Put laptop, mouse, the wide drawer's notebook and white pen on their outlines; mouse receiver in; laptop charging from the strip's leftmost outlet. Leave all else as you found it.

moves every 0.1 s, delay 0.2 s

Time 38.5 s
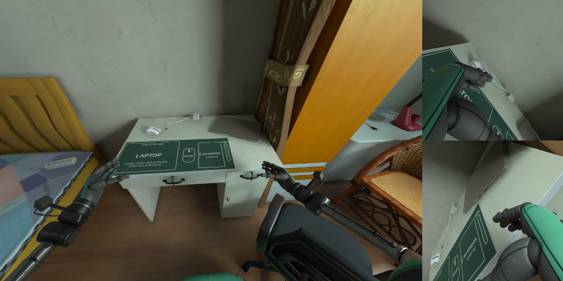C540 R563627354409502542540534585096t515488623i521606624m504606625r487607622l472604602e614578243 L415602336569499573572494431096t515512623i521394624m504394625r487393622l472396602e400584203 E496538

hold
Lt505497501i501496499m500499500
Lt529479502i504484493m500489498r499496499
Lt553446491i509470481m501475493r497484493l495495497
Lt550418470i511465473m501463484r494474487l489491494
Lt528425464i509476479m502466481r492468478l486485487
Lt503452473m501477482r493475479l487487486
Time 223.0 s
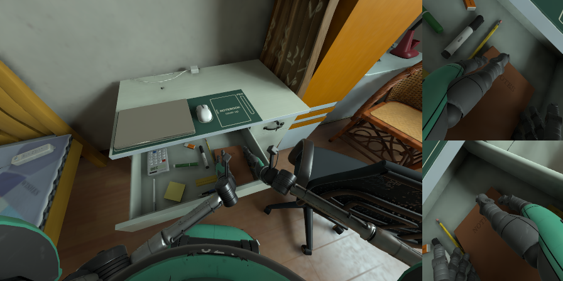C554 R528638324415544528550552570035t569588587i532632608m506643612r478638604l454617590e609578232 L526639325568549554573452451035t569412587i532367608m506358613r478360603l453382589e445601236 E504546

Rm500496503r502488510l501488509 Lr502516512l502514510
Rr502487510l501487509 Lm500502502r502517512l503514510
Rr502486510l501487509 Lr502518512l503514510
R488498497r502486510l501487509 L511496501r502518512l503514510
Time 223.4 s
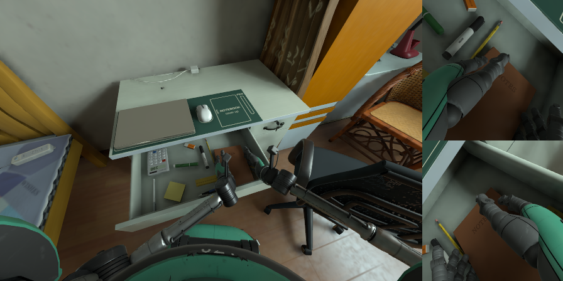C554 R528638324415545528550551570034t569588587i532632608m506642614r478637606l454615592e609578232 L525640325568550554574453451034t569412587i532367608m506360614r478363606l453385592e444601236 E504546

R488493497r502486510l501487509 L511490500m499500500r502518512l503514510
R488486496r502485510l501486509 L512483500501501493500r502518512l503514509e501500503
R489479497499497507500r503485510l501486510 L514476501501499493500m500498499r503518512l504514509
R491476497499495507500l502486510 L516474501501498494500r503519512l504514509
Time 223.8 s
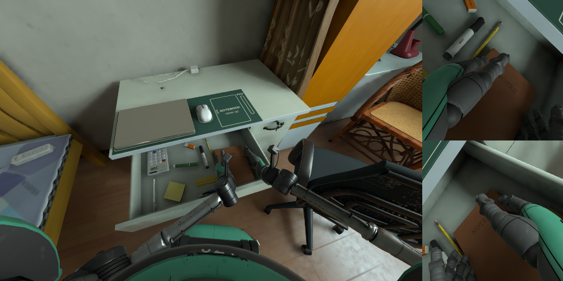C554 R529636324416546528551551570034t569588587i532632608m506641614r477635607l453614592e610577232 L525637324568550554574453452033t569412587i532367608m505360615r477365607l453387593e444601236 E504546

R490482497r504485510l502486510 L515480501r504519512
Rr504484510l503485510 L513489501l504514509
Rm500499501 L512495501502501493500
Rr505484510 Lr504519512l505514509
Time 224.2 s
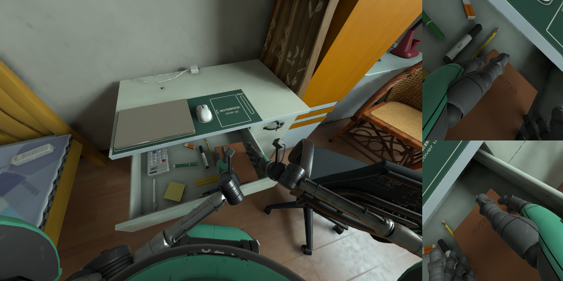C554 R530630324415546525549551571034t569588587i532632608m506640615r478634608l453613594e614573233 L526631324566551556575453454034t569412587i532367608m506359614r478366608l453388594e446601236 E504546

Rl503485509
R486496497m499500500 L512493501r504520512l504515510
R487487497499498508500r505484511 L514485501r503520512
R488475498499497508500 L516473502501500493500
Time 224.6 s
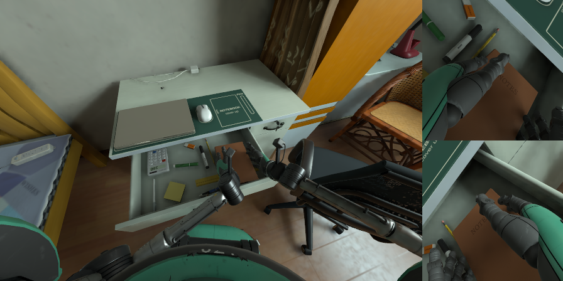C554 R531630324415546525549551571034t569588587i532632608m506640615r478633608l453612594e614573233 L526631324565550556576453454034t569412587i532367608m506359614r479366608l454387594e446601236 E504546

R491460499500496508500m499501499l503485509e513479508 L519458502502498493500r503520512l504515509e515499505
R493449499500495508500 L521448503502497493500e520498508
R494443498499495508500r505483511 L521442503502498493500e520497517
R493444500498495508500 L521442505502498493500r503520512e514495532
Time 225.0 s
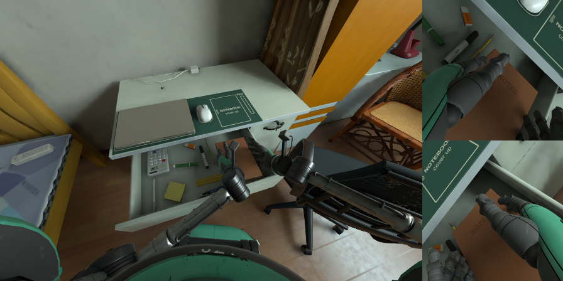C554 R533616325414546523546550573034t569588587i532632608m506640615r478634608l453612594e620564236 L528618325563550559577453457034t569412587i532367608m506359614r479367608l454388595e451600237 E504546

R491450510499495508500m499501499 L519449515502498493500e509491548
R490459523499495508500 L518458528502499493500r503521512e506486557
R487475536m499502498l503484510 L515474542e503484552
R485489545r505482511 L512487552e504484538
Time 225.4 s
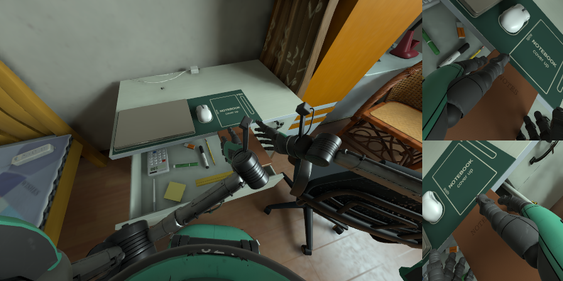C554 R536596332414547518543550575034t569588587i532632608m506640614r478634608l453613594e624554240 L532597332560550562579453461034t569412587i532367608m506359614r479366608l454388594e455597255 E504546

R483496549 L510495556l503515509e503483534
R482498550r505482512 L510496556e502481534
R482499550r505481512l504483510 L509497556r502521513e505481531
R481500550 L509497556e505478530
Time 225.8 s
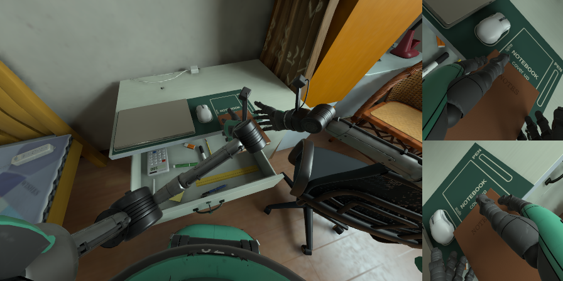C554 R536594351413547517542551575034t569588587i532632608m506641613r478634608l454613594e616560254 L532596351560550562579453461034t569412587i532367608m506359614r479367608l454388595e455590271 E504546

R478504549 L507500554e503476529
R474508548r505481512l503483510 L503503554e504478525
R471511547m499501500 L500507552r504521512e507480520
R469513545r505480512 L499508549r504521512e505478521
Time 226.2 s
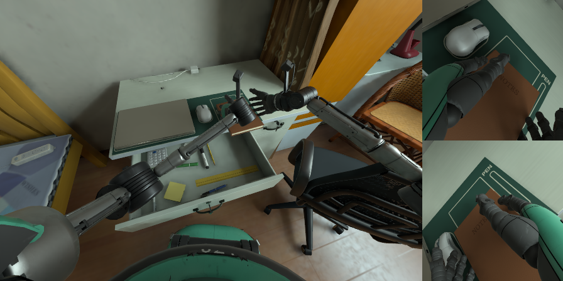C554 R534596373413546517542551575034t569588587i532632608m506642613r479634608l454612594e603563269 L529599374560550562579453461034t569412587i532367608m506359614r478367609l453388595e456581282 E504546

R471511536l502483509 L501505541e505479519
R473508525 L504502530l504514509e506482514
R478503512l502484509 L509498515e506490508
Rm499500500 L513494505
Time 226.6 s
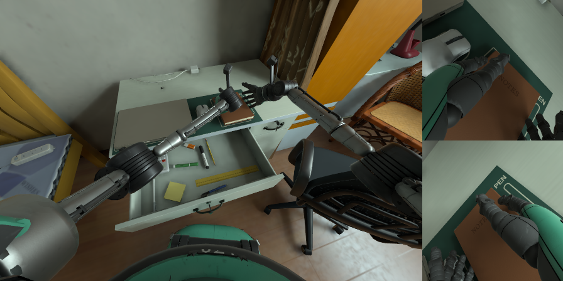C554 R529601389413546517542551575035t569588587i532632608m506642614r479633609l455610596e589563281 L524603390560550562579452461034t569412587i532367608m506359614r479368609l453388595e457572290 E504546

Rl501486508 Ll504514508
hold
Rm498499500l501486508
Rl501487508 L515495500503501494500r503519511l504513508
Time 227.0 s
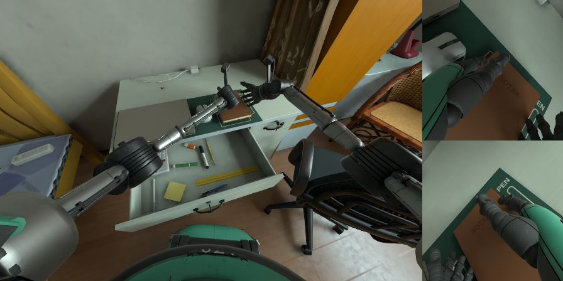C554 R529601391413546518542551575035t569588587i532632608m506642614r479633609l454610596e587563283 L523603392560550562579452461034t569412587i532367608m506359614r479368610l454389595e457571291 E504546

R482500495499498508500 L515496499503501495500
R483502493500498509500l501487507 L515497497504501496500
R483503493500498510500l501487507 L515498497504501496500
R483502493500497510500r505482511l501488507 L514499497504501495500r503518510
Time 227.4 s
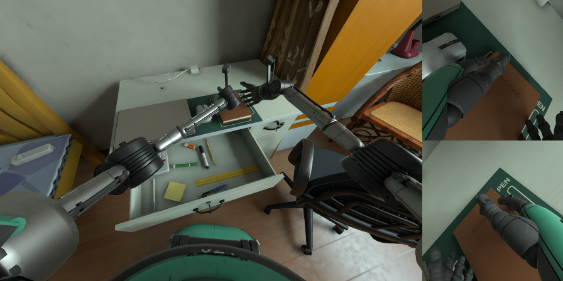C554 R528602391412545518541551576034t569588587i532632608m505641613r479633609l454611596e587563282 L523604391559551563580455461034t569412587i532367608m506359614r479368610l454389595e457571290 E504546

Rm499499501 Ll503513508
R482499495
Rl502489507 Lr502518510
R483499495 L515494500
